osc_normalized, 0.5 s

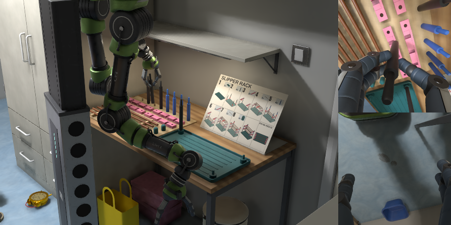R 153 -406 -21, 0 0 -100, 100 0 0, 126, tips 0 -75 146, 12 74 147, -12 74 147. L 449 427 202, 2 -2 -100, 98 -18 3, 8, tips 0 12 145, 12 -13 147, -12 -12 146. Base. Camera -502 -1652 1007, 42 82 -39, 89 -45 0

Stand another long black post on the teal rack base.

[-0.001, -0.002, -0.001, 0.000, 0.000, 0.000, -1.00, 0.000, 0.000, 0.000, 0.000, 0.000, 0.000, 0.000, 0.000, 0.000, -0.003, -0.759, 0.054, -0.005, -0.006, -0.246, 1.00, 0.000, 0.000, 0.000, 0.000, 0.000, 0.000, 0.000, 0.000, 0.000, 0.000, 0.000, 0.000]
